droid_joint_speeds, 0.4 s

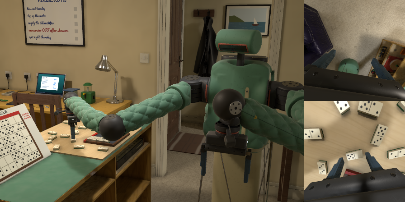R joints 78 22 94 107 101 94 -76, 274 -892 48, 0 0 -100, -79 -61 0, 66. L joints 78 22 -58 84 74 -116 56, 873 54 242, 0 0 -100, 0 -100 0, 110. Torso joints 562. Base. Camera 1747 164 652, -91 -35 -22, -36 93 1

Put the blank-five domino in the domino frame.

[-0.01, 0.00, 0.02, -0.01, 0.01, -0.01, 0.00, 0.40, 0.00, 0.00, 0.00, 0.00, 0.00, 0.00, 0.00, 0.00, 0.000, 0.000, 0.000, 0.000]
